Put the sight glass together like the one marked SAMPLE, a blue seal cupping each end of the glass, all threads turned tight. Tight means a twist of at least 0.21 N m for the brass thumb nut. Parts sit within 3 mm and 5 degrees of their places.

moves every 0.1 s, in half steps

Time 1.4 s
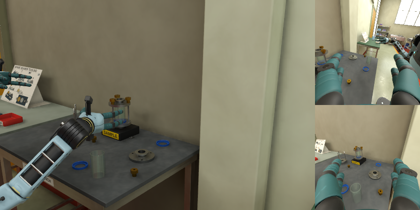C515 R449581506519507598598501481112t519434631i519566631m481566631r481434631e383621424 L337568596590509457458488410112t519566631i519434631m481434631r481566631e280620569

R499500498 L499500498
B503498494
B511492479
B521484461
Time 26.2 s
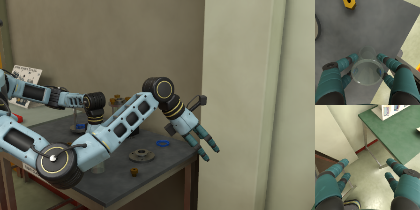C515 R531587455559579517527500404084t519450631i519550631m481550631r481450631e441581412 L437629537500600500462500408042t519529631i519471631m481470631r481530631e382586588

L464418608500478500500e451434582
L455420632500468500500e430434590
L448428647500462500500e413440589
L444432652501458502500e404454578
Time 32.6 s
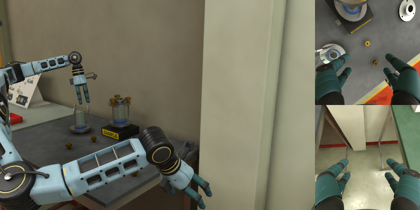C515 R520612434541580544573500432084t519450631i519550631m481550631r481450631e425585393 L404600628520596480522475406078t519547631i519453631m481453631r481547631e322562616

L565492343478564451500t499500500
L565494343480562447500
L564496341483560445500
L563496339486558441500
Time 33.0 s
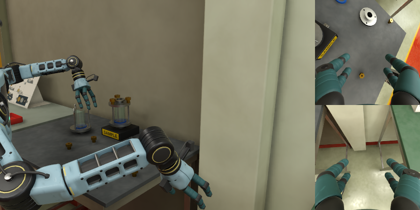C515 R520612434541580544573500432084t519450631i519550631m481550631r481450631e425585393 L416599603535586462481467408078t518547631i519453631m481453631r481547631e321563615

L563498339488556437500
L561498340492554435500
L559500341492552432500e524524502
L558500340496548430500
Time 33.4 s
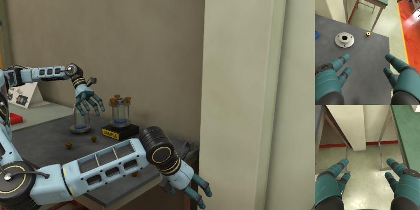C515 R520612434541580544573500432084t519450631i519550631m481550631r481450631e425585393 L426598577548569446445477420078t518547631i519453631m481453631r481547631e323566616

L558502340497542432500
L555502342498534438500
L546502359498524454500
L536498384498514469500
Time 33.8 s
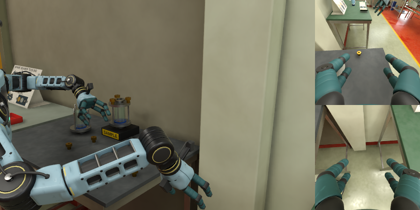C515 R520612434541580544573500432084t519450631i519550631m481550631r481450631e425586393 L436598553556553437427497432078t518547631i519453631m481453631r481547631e332573615

L521498425
L509498460
hold
hold
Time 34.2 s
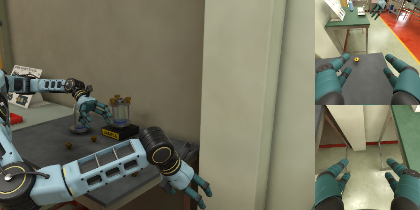C515 R520612434541580544573500432084t519450631i519550631m481550631r481450631e425586393 L438598546558550435426500433078t518547631i519453631m481453631r481547631e337576615

hold
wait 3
R498500501 L497500502
hold
hold
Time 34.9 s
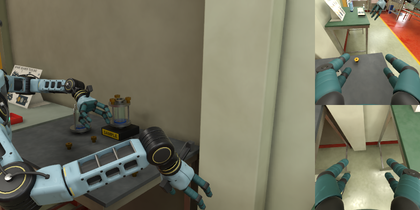C515 R520613434541580544573500432084t519450631i519550631m481550631r481450631e425586393 L438598546558550435426500433078t518547631i519453631m481453631r481547631e337576615

hold
hold
R496490500e501492502 L498490501e503490501
R496476500e501478502 L498476501e503476501
R496456500e502460503 L498458501e503460501
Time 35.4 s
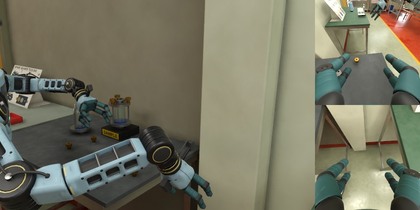C515 R520611434541580544573500432084t519450631i519550631m481550631r481450631e425585393 L438597546558550435426500433078t518547631i519453631m481453631r481547631e337575615

R496440500e504446502 L496440500e503448501
R497432502e504442502 L496432500e503442501
R498436501e504442502 L496436500e503444501
R498440501e504446502 L497442499e503446501
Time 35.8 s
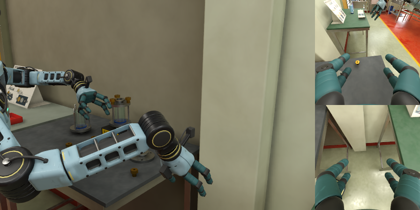C515 R520602434541580544573500432084t519450631i519550631m481550631r481450631e425576393 L438587546558550435426500433078t518547631i519453631m481453631r481547631e337566615

R497446499e502448503 L498448501e503450501
R497444499e502448503 L498446501e503448501
R497444499e501446502 L498446501e502448499
R496446500e501446502 L496446500e502446499
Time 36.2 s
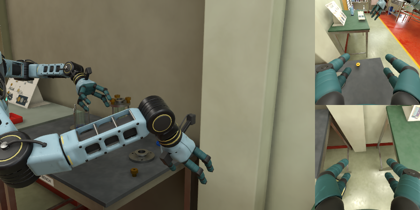C515 R520593434541580544573500432084t519450631i519550631m481550631r481450631e425567393 L438579546558550435426500433078t518547631i519453631m481453631r481547631e337557615

R496454500e499448503 L496456500e502448499
Re499464503 L496470500e502462499
hold
hold
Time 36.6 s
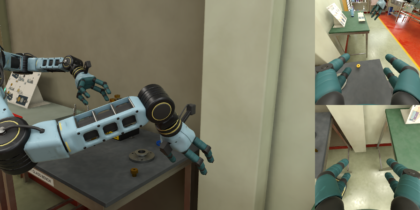C515 R520588434541580544573500432084t519450631i519550631m481550631r481450631e425561393 L438573546558550435425500433078t518547631i519453631m481453631r481547631e337551615

R498496501
hold
hold
L497498499
B501501502
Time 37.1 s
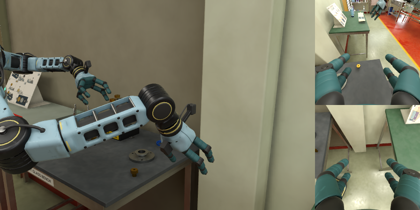C515 R520587434541580544573500432084t519450631i519550631m481550631r481450631e425561394 L438573546558550435426500433078t518547631i519453631m481453631r481547631e336550615

B504507510
B510515522
B515525536
B520534549
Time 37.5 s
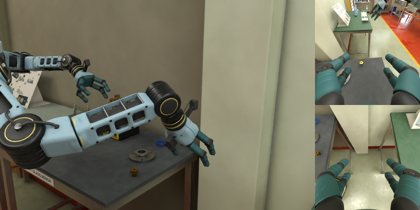C515 R524588450538580546577500436084t519450631i519550631m481550631r481450631e431561405 L435573557561550439430500429078t518547631i519453631m481453631r481547631e330551621

B524542560
B528547568
B530551574
B531554578
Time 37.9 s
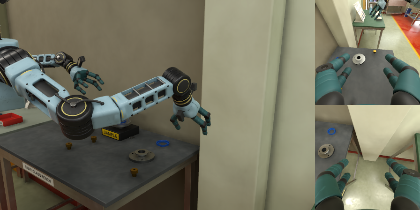C515 R529587509529580552588500452084t519450631i519550631m481550631r481450631e446560446 L421573597572550452444499417078t518547631i519453631m481453631r481547631e306550638

B531555579
B530554577
B528550573
B526546566
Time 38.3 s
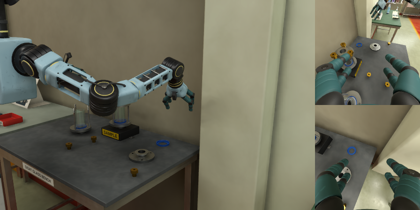C515 R520587576516580557596500473084t519450631i519550631m481550631r481450631e454560495 L396573638581550469464499407078t518547631i519453631m481453631r481547631e274550652

B523539557
B519531546
B514522533
B508513519
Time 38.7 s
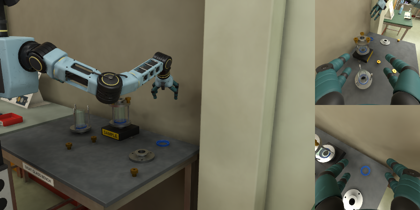C515 R507587616509580559599500486084t519450631i519550631m481550631r481450631e453560526 L375573660585549480477499403078t518547631i519453631m481453631r481547631e254550657

hold
hold
hold
hold
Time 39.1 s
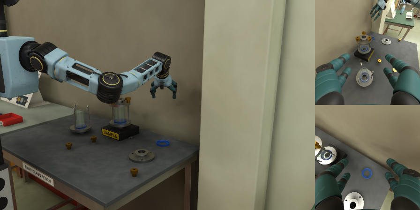C515 R506587618508580559599500487084t519450631i519550631m481550631r481450631e453560529 L374573660585550481479500402078t518547631i519453631m481453631r481547631e252550657

hold
hold
hold
hold
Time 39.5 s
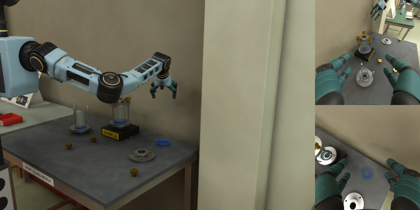C515 R506587619508580559599500487084t519450631i519550631m481550631r481450631e453561529 L374573661585550481479499402078t518547631i519453631m481453631r481547631e252550657

hold
hold
hold
hold
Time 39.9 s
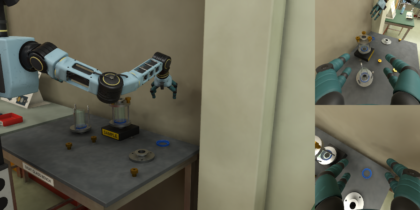C515 R506587618508580559599500487084t519450631i519550631m481550631r481450631e453560529 L374573661585550481479500402078t518547631i519453631m481453631r481547631e252550657

R497526499498506501500
R496556498498516501500
R495594499497530502500
R495618499494542501500
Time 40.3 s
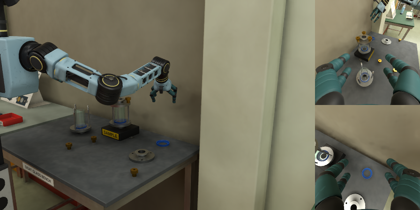C515 R506595618511581558598501480084t519450631i519550631m481550631r481450631e452563528 L374573661585550481479500402078t518547631i519453631m481453631r481547631e252550657

R494632501494548501500e474548499
R494638501496552500500e469556507
R494640501499554498500e464562514
R493636500501552497500
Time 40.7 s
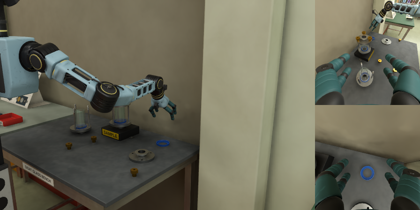C515 R506616618525583550589501455084t519450631i519550631m481550631r481450631e447570529 L374573661585550481479500402078t518547631i519453631m481453631r481547631e252550657

R493616500501542497500
R493592500501528497500
R494556501
hold
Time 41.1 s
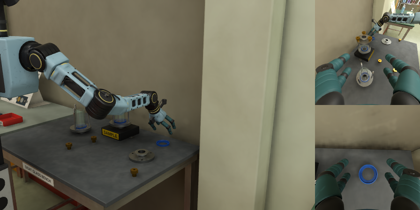C515 R506633618535582545579500439084t519450631i519550631m481550631r481450631e443577531 L374573661585550481479500402078t518547631i519453631m481453631r481547631e252550657

R497508499
hold
R498500497
hold
R499512498
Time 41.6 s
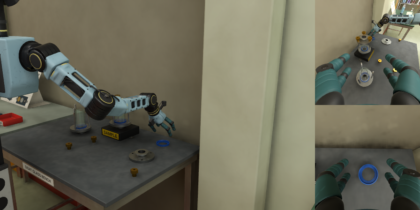C515 R506634618535582545579500438084t519450631i519550631m481550631r481450631e442578532 L374573661585550481479500402078t518547631i519453631m481453631r481547631e252550657

R501536497
R501556497
R501562497
R499554498
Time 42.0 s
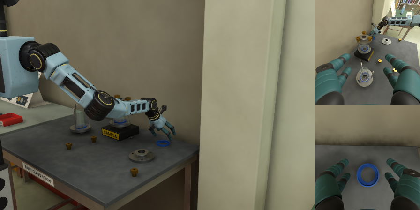C515 R506641618535582545579500438084t519450631i519550631m481550631r481450631e441580534 L374573661585550481479500402078t518547631i519453631m481453631r481547631e252550657

R499544498
R498530497
hold
hold
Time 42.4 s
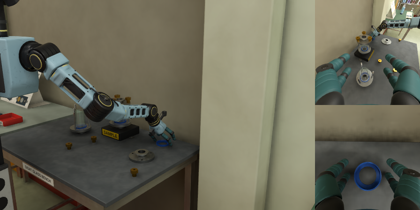C515 R506648618535582545579500438084t519450631i519550631m481550631r481450631e440581536 L374573661585550481479500402078t518547631i519453631m481453631r481547631e252550657

hold
hold
Rt500511500i500488501m500488500r500512501
hold
Rt500510499i500489500m500488500r500511500
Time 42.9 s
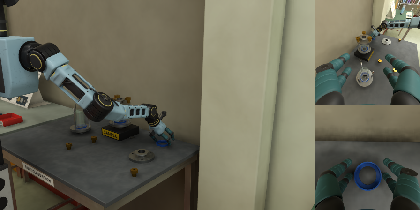C515 R506648618535582545579500438066t519459631i519541632m481542631r481457631e440581536 L374573661585550481479500402078t518547631i519453631m481453631r481547631e252550657

Rt500501500m500496500
Rt500505499i500490499m500490499r500512499
Rt500508500i500486499m500486499r500516499
R500500500502500499500t500508499i500488499
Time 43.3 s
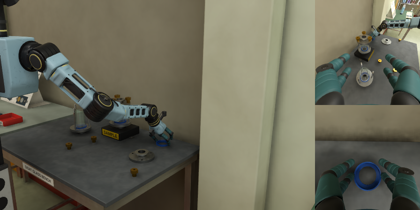C515 R506648618535582545579500438048t519466631i519530631m481540631r481461631e440581536 L374573661585550481479500402078t518547631i519453631m481453631r481547631e252550657

Rt500498500i500505500m500498500r500502500
R497490499r500502500 L501498495
R495472499m500497500 L509496488
R479448496506500506500m500496500r500504500e502494471 L517494478500502500500
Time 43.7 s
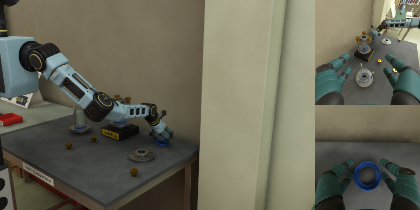C515 R506645618536582545578500438057t519463631i519536631m481540631r481460631e440581535 L375573660585550481479499402078t518547631i519453631m481453631r481547631e252551657

R455428494514500515500m500495500 L525490467500504500500
R426416493526500531500 L531488458
R402410491540500548500m500494500r500505500 L537486452500506500500
R386410493549500564500m500494500 L540486450500508500500
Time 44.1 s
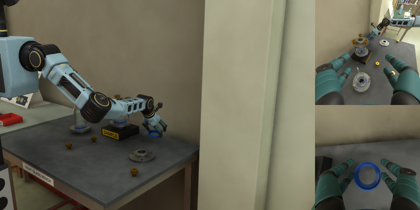C515 R494633617522579557576523439059t519462631i519537631m481540631r481460631e440579525 L380571654584550479476499403078t518547631i519453631m481453631r481547631e257552659

R380410494554498571500m500493500r500506500e468500431 L542484449500508500500
R378412498554496575500e456516445 L544484448502508499500
R379412500555494577500r500507499e446530460 L544486448500508500500
R378412503553494578500m500493499e440536473 L544486448500508500500
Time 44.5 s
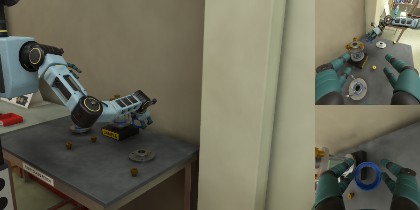C515 R475619617492563578558566453059t519462631i519537631m481540631r481460631e434580514 L388569646583550475471499404078t518547631i519453631m481453631r481547631e265554663

R379412504553492578500m500492499r500508499 L544484448500508500500
R379414507550490577500r500508500 L542484449502508499500
R380414509550488577500r500509500 L541484448502508499500
R379414511549486578500m500491499 L539486451
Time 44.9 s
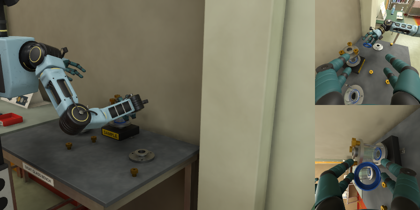C515 R455605619468531590526594476059t519462631i519537631m481539631r481460631e423586512 L395567637582550471467500406078t518547631i519453631m481453631r481547631e275554665

R379414516549484578500 L533488457500504500500
R381414519549482578500r500510499 L526490466500504500500
R382412524549480578500m500490499 L519492473
R382410528547478575500 L512494481
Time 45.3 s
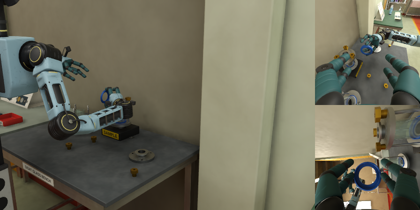C515 R436591622455492589485599502059t519462631i519537631m481540631r481461631e412593514 L400565632581551470465500406078t518547631i519453631m481453631r481547631e282555666

R379408532544476569500r500511499 L506496490
R389412533536478557500m500489499
R406420530526484540500m500489499
R433440524m500488499r500512499
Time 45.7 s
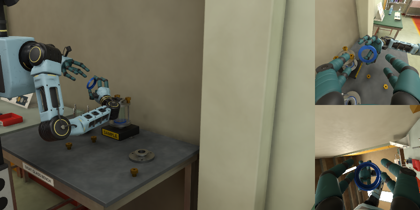C515 R419577627453462580455588516059t519462631i519537631m481540631r481461631e401598520 L400565632581550470465500406078t518547631i519453631m481453631r481547631e284555666

R462464514508496509500m500488499
Rm500487499
Rm500487500r500513499
hold
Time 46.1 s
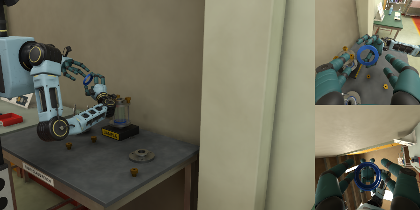C515 R416574629453459579453587517059t519462631i519537631m481539631r481461631e399599521 L400565631581550470465500406078t518547631i519453631m481453631r481547631e284555666

hold
Rm500486499r500514499 L515510491
L533520485499500498500
Rm500485499 L544526481
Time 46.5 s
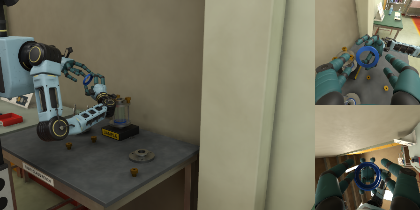C515 R416574629453459579453587517059t519462631i519537631m481539631r481461631e399599521 L403567630581550470465500406078t518547631i519453631m481453631r481547631e286556666

Rr500514499 L544526481
Rr500515499 L535520484
Rm500485498 L525516487
R496498498m500484498 L514510492
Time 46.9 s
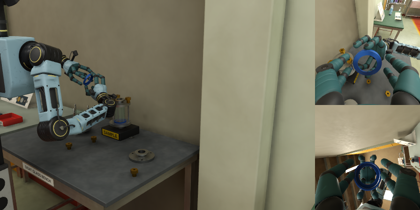C515 R416574629454459579453587517059t519462631i519537631m481539632r481461631e399599521 L410570628581550469465500406078t518547631i519453631m481453631r481547631e292558665

L506504494500500500500
Rr500516499 L501500497
hold
Rm500483497
Rr500517498
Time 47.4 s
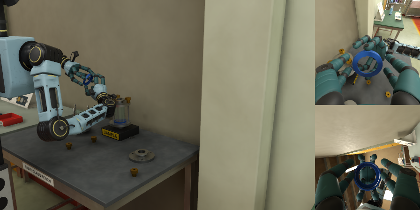C515 R416574629453459579453587517059t519462631i519537631m481539631r481461632e399599521 L410571628581550469465499406078t518547631i519453631m481453631r481547631e293558665

Lt500487500i500512500m500511500r500488500
hold
Rr500518497 Lt500488500i500511500m500511500r500488500
Li500505500m500510500r500495500
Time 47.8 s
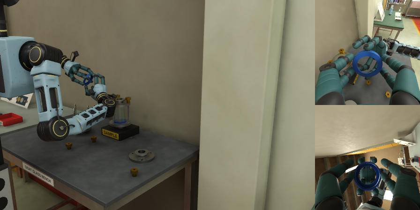C515 R416574629453459579453587517059t519462631i519537631m481539631r481461631e399599521 L410571628581550469465499406057t518536631i519463631m481463631r481536631e293558665

Rm500482497r500519497 Lt500501500i500500499m500505500r500495500
Lt500498500i500504500m500503500
Lt500493499i500509499m500507499r500491499
Rr500519497 Lt500489499i500515498m500513498r500486498
hold
Rm500481497 Lm500513498
Rr500520496
hold
Rm500480497
hold
Rt500494500i500507500m500486499r500514498
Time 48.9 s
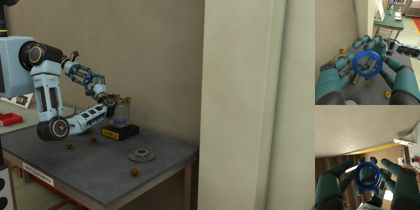C515 R416574629454459579453587517059t519462631i519537631m481539631r481461631e399599521 L410571628581550469465499406054t518535631i519465631m481465631r481535631e293558665

Rt500489500i500512500m500493500r500508500
Rm500495501r500506500
Ri500507500m500496501r500504501
Rm500498501r500503501
Rm500499501r500501501
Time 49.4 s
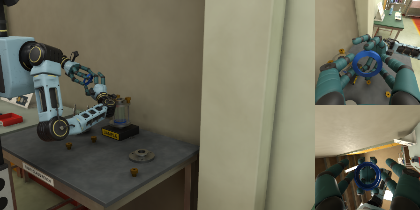C515 R416574629453459579453587517081t519452631i519549631m481541632r481459632e399599521 L410571628581550469465500406054t518534631i519465631m481465631r481535631e293558665

Rm500501500r500499500
Rm500502500r500498500
Rm500504500r500497500
Rm500506499r500495500
Rm500506499r500494499
Rm500505499r500494499
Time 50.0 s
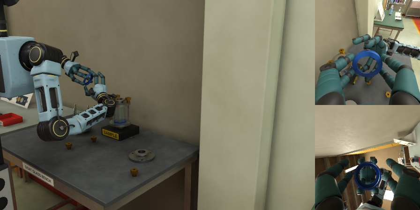C515 R416574629453459579453587517081t519452631i519549631m481547631r481454632e399599521 L410571628581550469465499406054t518534631i519465631m481465631r481535631e293558665

hold
R499500498
R498500497
hold
R500500496 L496498500
R507506484 L481490504
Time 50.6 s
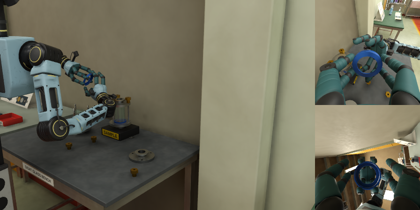C515 R416574628453459579453587517081t519452631i519549631m481548631r481451631e399599521 L410571628581550469465499406054t518534631i519465631m481465631r481535631e293558665

R517516466 L466484513499500503500
R534532443493500497500 L452498524494492517500
R547544426485502490500 L444524535487482538500
R555552423469506479500 L452556545480468561500
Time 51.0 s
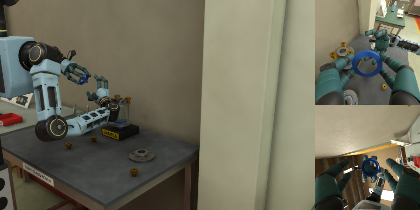C515 R422579620453464581456589513081t519452631i519549631m481548631r481451631e400597517 L403572632577557471470492405054t518534631i519465631m481465631r481535631e288556666

R556554430454508469500 L464578554478458576500
R556552437445510463500 L472590559478448585500
R552550443439512460500 L473594565483440589500
R550550447438514458500e541434429 L472592570491434587500
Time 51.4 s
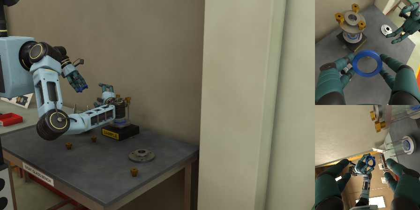C515 R431589610455500589474596487081t519451631i519549631m481549631r481451631e406588504 L398587642551584481506474404054t518534631i519465631m481465631r481535631e294552667

R548548451439514457500e538432435 L468588575497430585500
R548548451439516457500 L464584577504428581500
R547550454439516457500 L463578578510428576500
R547550454439518457500 L463568575513440562500
